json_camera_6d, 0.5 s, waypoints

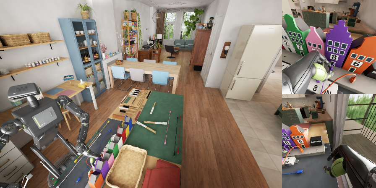R -582 670 772, 43 45 78, 73 34 -60, 10, tips 15 29 124, 15 64 125, 6 43 74, -10 40 66, -22 39 60. L -363 607 966, 20 97 -14, -96 17 -24, 1, tips 15 -35 125, 17 -57 126, 7 -44 63, -10 -43 57, -22 -41 52. Base. Camera 1077, -2 -86 -51
{"right": {"position": [-0.582, 0.670, 0.772], "rotation": [0.532, -0.827, 0.183, 0.728, 0.336, -0.598], "gripper": 0.010, "thumb": [0.015, 0.029, 0.124], "index": [0.015, 0.064, 0.125], "middle": [0.006, 0.043, 0.074], "ring": [-0.010, 0.040, 0.066], "little": [-0.022, 0.039, 0.060]}, "left": {"position": [-0.363, 0.607, 0.966], "rotation": [0.209, -0.186, -0.960, -0.956, 0.167, -0.241], "gripper": 0.001, "thumb": [0.015, -0.035, 0.125], "index": [0.017, -0.057, 0.126], "middle": [0.007, -0.044, 0.063], "ring": [-0.010, -0.043, 0.057], "little": [-0.022, -0.041, 0.052]}, "base": [0.000, 0.000, 0.000]}

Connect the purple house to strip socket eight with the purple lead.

{"right": {"position": [-0.582, 0.671, 0.772], "rotation": [0.532, -0.827, 0.183, 0.728, 0.336, -0.598], "gripper": 0.009, "thumb": [0.015, 0.029, 0.124], "index": [0.015, 0.064, 0.125], "middle": [0.006, 0.043, 0.074], "ring": [-0.010, 0.040, 0.066], "little": [-0.021, 0.039, 0.060]}, "left": {"position": [-0.363, 0.610, 0.968], "rotation": [0.229, -0.189, -0.955, -0.956, 0.139, -0.257], "gripper": 0.000, "thumb": [0.016, -0.050, 0.120], "index": [0.019, -0.043, 0.120], "middle": [0.007, -0.044, 0.064], "ring": [-0.010, -0.043, 0.057], "little": [-0.021, -0.041, 0.052]}, "base": [0.000, 0.000, 0.000]}
